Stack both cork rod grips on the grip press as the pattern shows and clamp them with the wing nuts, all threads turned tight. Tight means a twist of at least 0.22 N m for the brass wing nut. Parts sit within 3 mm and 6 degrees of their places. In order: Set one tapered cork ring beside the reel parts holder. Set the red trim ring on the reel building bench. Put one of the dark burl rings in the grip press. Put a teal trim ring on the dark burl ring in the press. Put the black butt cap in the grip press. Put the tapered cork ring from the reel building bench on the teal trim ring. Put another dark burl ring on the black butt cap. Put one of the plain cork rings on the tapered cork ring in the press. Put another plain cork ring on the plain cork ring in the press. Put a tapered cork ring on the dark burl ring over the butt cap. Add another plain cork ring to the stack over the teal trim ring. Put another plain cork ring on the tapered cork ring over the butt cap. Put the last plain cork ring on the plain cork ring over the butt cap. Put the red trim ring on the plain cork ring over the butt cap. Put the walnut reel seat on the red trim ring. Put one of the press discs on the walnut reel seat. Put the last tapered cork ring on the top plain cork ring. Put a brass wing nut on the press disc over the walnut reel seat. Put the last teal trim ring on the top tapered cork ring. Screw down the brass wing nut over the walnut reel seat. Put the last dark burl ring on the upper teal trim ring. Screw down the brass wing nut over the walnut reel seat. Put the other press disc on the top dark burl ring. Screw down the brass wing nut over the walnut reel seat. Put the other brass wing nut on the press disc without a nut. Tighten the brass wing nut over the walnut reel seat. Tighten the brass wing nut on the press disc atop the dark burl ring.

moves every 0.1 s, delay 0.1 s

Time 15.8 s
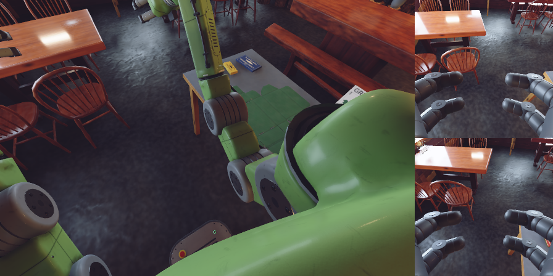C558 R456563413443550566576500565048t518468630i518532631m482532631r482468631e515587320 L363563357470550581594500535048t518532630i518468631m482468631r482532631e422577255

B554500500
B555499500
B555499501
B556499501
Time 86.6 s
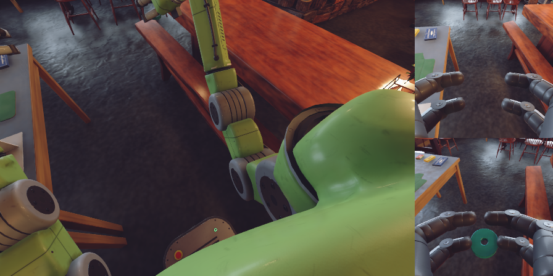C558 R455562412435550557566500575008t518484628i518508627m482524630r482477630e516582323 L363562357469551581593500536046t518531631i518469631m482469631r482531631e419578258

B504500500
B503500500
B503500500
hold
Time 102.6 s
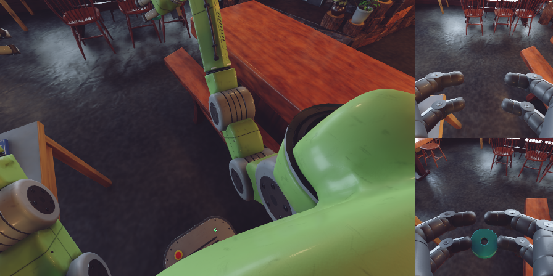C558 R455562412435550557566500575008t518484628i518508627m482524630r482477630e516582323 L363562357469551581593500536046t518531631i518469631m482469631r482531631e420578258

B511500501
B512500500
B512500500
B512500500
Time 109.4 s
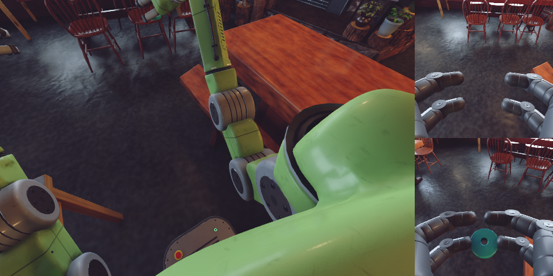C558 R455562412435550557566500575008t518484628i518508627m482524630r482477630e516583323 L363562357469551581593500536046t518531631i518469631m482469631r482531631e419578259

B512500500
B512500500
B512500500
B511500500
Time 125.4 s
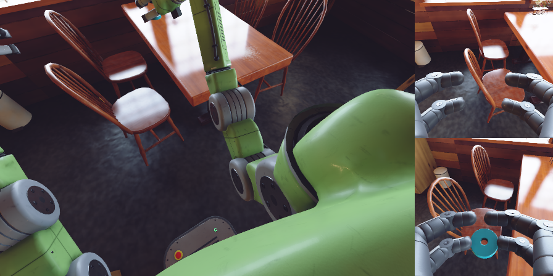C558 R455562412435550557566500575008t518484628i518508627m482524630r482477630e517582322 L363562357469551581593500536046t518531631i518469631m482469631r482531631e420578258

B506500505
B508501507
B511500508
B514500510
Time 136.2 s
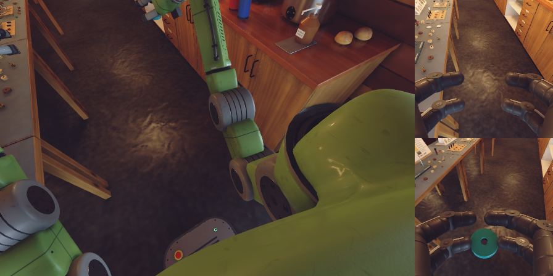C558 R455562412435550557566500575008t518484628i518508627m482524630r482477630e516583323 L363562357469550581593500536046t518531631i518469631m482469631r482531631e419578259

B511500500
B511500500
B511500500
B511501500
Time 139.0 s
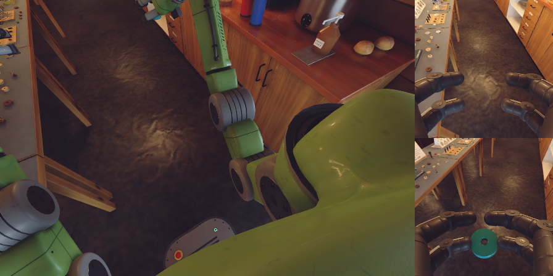C558 R455562412435550557566500575008t518484628i518508627m482524630r482477630e516583323 L363562357469551581593500536046t518531631i518469631m482469631r482531631e419578258

B504500500
B504500500
hold
B502500500
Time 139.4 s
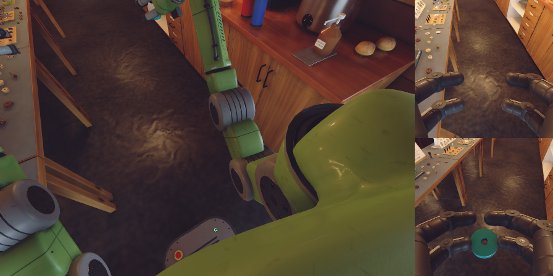C558 R455562412435550557566500575008t518484628i518508627m482524630r482477630e517582323 L363562357469551581593500536046t518531631i518469631m482469631r482531631e420578258

hold
hold
B503500500
B511501500
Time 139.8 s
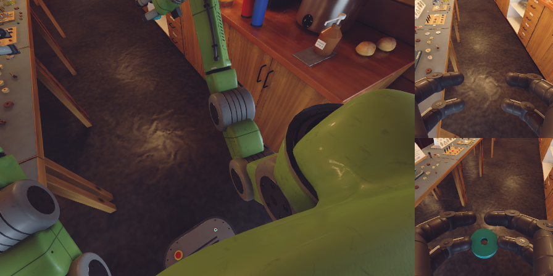C558 R455562412435550557566500575008t518484628i518508627m482524630r482477630e517583323 L363562357469551581593500536046t518531631i518469631m482469631r482531631e419578258

B522501500
B532502501
B540502501
B546502501
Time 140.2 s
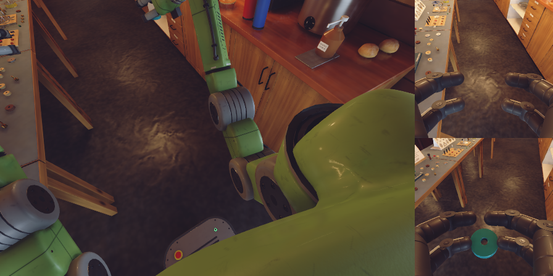C558 R455562413435550557566500575008t518484628i518508627m482524630r482477630e515583325 L362562358469550581593500536046t518531631i518469631m482469631r482531631e418578261

B547502500
B545502500
B539502500
B530501501
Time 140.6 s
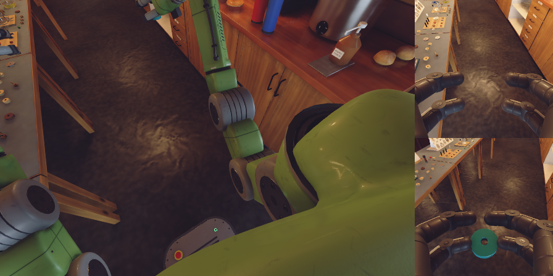C558 R455563412435550557566500575008t518484628i518508627m482524630r482477630e517582322 L363563357470551581593500536046t518531631i518469631m482469631r482531631e420578258

B519501501
hold
hold
B500500500
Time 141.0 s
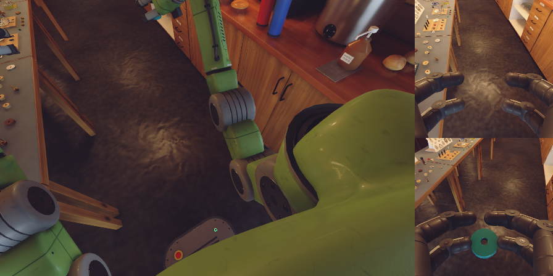C558 R456563411435550557566500575008t518484628i518508627m482524630r482477630e518582321 L363562357470551581593500536046t518531631i518469631m482469631r482531631e421578257

B502500500
hold
B503500500
B504500500
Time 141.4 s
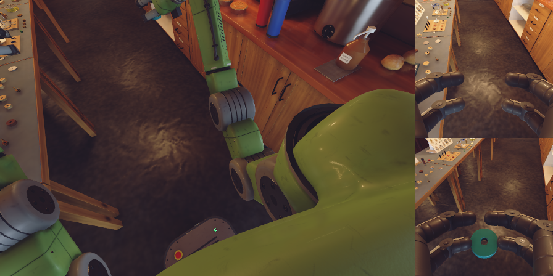C558 R455562412435550557566500575008t518484628i518508627m482524630r482477630e516582323 L363562358469550581593500536046t518531631i518469631m482469631r482531631e419578259

B505500500
B505500500
B506500500
B506500500
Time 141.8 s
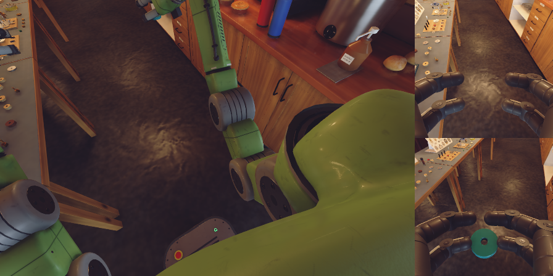C558 R455562412435550557566500575008t518484628i518508627m482524630r482477630e516583323 L363562357469551581593500536046t518531631i518469631m482469631r482531631e420578258

B507500500
B507501500
B508501500
B508501500
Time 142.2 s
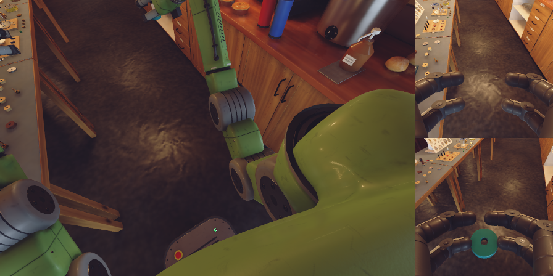C558 R455562412435550557566500575008t518484628i518508627m482524630r482477630e516582323 L363562357469551581593500536046t518531631i518469631m482469631r482531631e419578259

B509500500
B509500500
B510500500
B510501500
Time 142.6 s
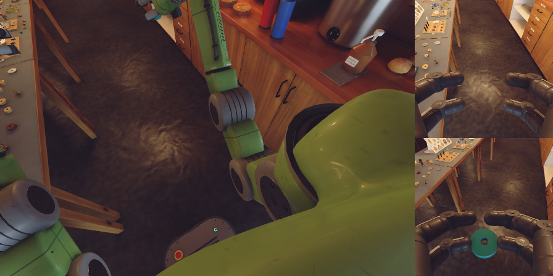C558 R455562412435550557566500575008t518484628i518508627m482524630r482477630e517583323 L363562357469550581593500536046t518531631i518469631m482469631r482531631e420578259

B510501500
B510500500
B511500500
B511500500
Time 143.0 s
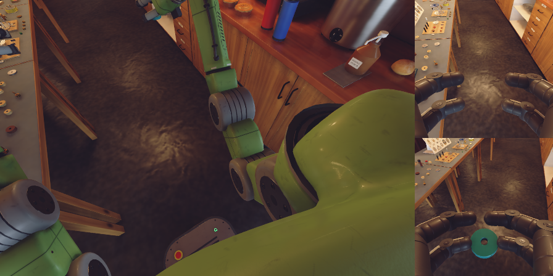C558 R455562412435550557566500575008t518484628i518508627m482524630r482477630e517583323 L363562357469551581593500536046t518531631i518469631m482469631r482531631e420578259

B511501500
B512501501
B512501501
B512500500
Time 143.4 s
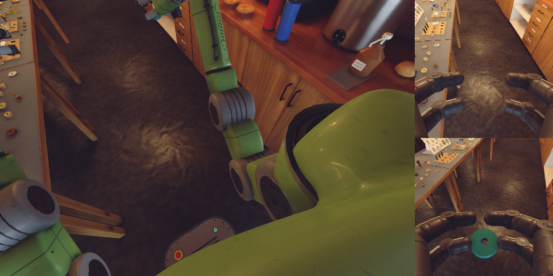C558 R455562412435550557566500575008t518484628i518508627m482524630r482477630e516583323 L363562357469551581593500536046t518531631i518469631m482469631r482531631e419578258

B511500500
B512500500
B512501500
B512501500
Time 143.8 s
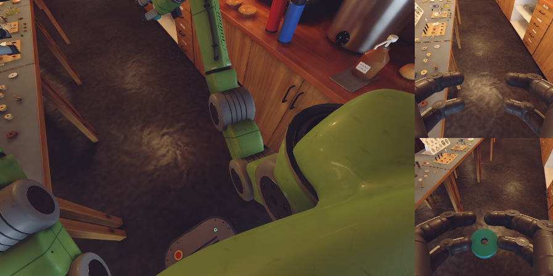C558 R455562412435550557566500575008t518484628i518508627m482524630r482477630e516583323 L363562357469551581593500536046t518531631i518469631m482469631r482531631e419578258

B511501500
B511500500
B511500500
B511500500
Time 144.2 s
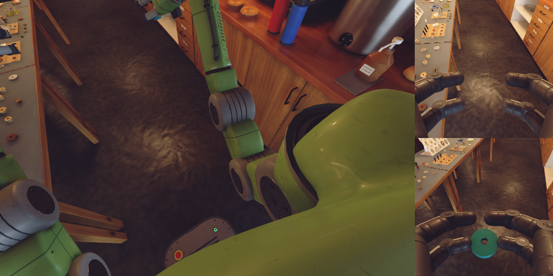C558 R455562412435550557566500575008t518484628i518508627m482524630r482477630e517582323 L363562357470551581593500536046t518531631i518469631m482469631r482531631e420578258

B511501500
B510501500
B510501501
B510500501
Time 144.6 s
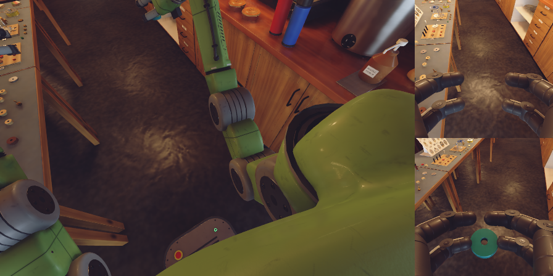C558 R455562412435550557566500575008t518484628i518508627m482524630r482477630e516583323 L363562357469551581593500536046t518531631i518469631m482469631r482531631e419578258

B509500500
B508500500
B508501500
B508500500
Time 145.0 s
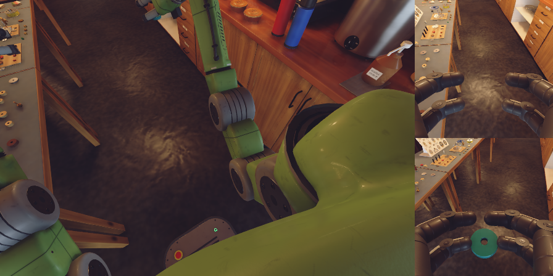C558 R455562412435550557566500575008t518484628i518508627m482524630r482477630e517582322 L363562357469551581593500536046t518531631i518469631m482469631r482531631e420578258

B508500500
B507500500
B506501500
B505500500
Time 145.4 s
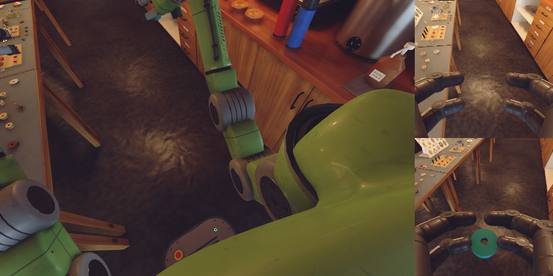C558 R455562412435550557566500575008t518484628i518508627m482524630r482477630e516582323 L363562357469551581593500536046t518531631i518469631m482469631r482531631e419578258

B505500500
B504500500
B504501500
hold
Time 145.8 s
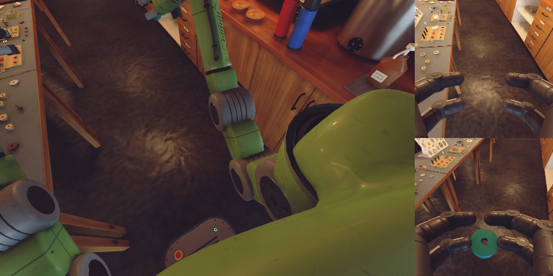C558 R455562412435550557566500575008t518484628i518508627m482524630r482477630e516583323 L363562357469551581593500536046t518531631i518469631m482469631r482531631e419578258

B502500500
B502500500
hold
B502500500
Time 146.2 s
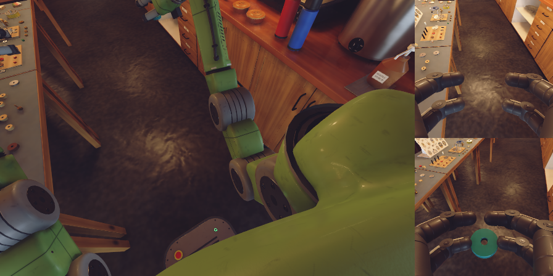C558 R455562412435550557566500575008t518484628i518508627m482524630r482477630e517583323 L363562357469551581593500536046t518531631i518469631m482469631r482531631e420578259

B507500500
B518501500
B529501500
B538501501
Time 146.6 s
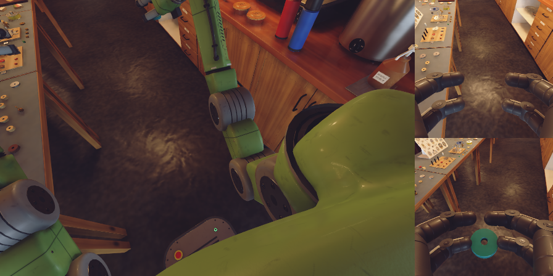C558 R455561413435549557566500575008t518484628i518508627m482524630r482477630e515583324 L363561358469550581593500536046t518531631i518469631m482469631r482531631e418578260

B544502501
B548503501
B549502500
B547502501
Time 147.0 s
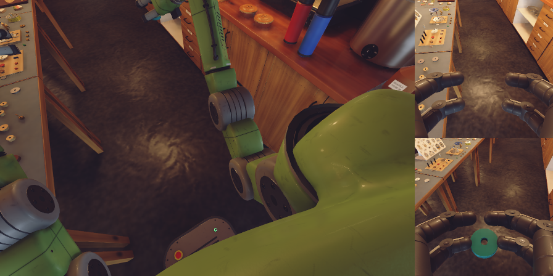C558 R455563413435550557566500575008t518484628i518508627m482524630r482477630e516582322 L363563358470551581593500536046t518531631i518469631m482469631r482531631e419578258

B542502501
B536502501
B527501500
B517501500
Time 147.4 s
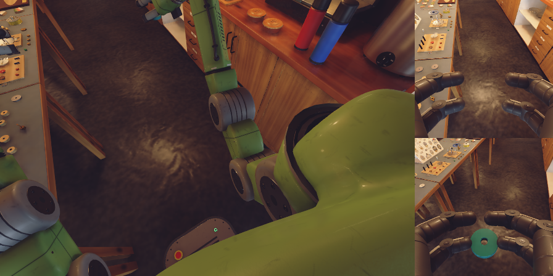C558 R455562412435550557566500575008t518484628i518508627m482524630r482477630e517583322 L363562357469551581593500536046t518531631i518469631m482469631r482531631e420578258

B508500500
B508500500
B516500500
B528500500
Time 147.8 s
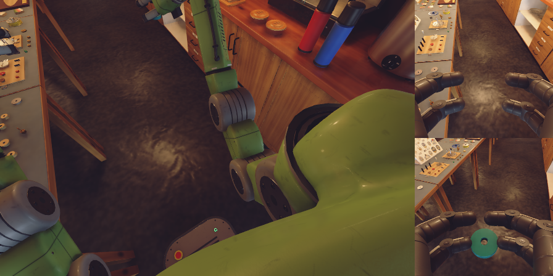C558 R456562412435550557566500575008t518484628i518508627m482524630r482477630e517583322 L363562357469550581593500536046t518531631i518469631m482469631r482531631e420578258

B538500500
B544500500
B548500500
B547500500
